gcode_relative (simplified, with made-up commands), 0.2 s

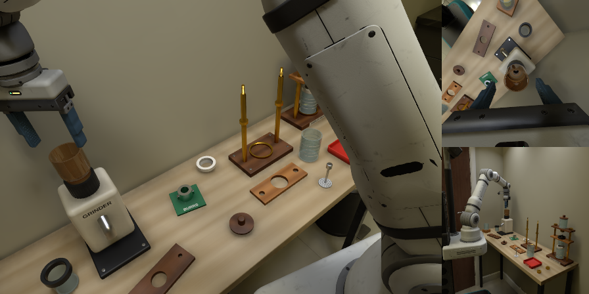R 468 416 309, 0 0 -100, 45 89 0, 78. Camera -11 274 608, 72 -24 -65, -37 -92 -7

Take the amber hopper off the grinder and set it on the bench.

G91 G1 X3.2 Y0.0 Z-8.8 A0.0 B0.0 C0.0 S74.0
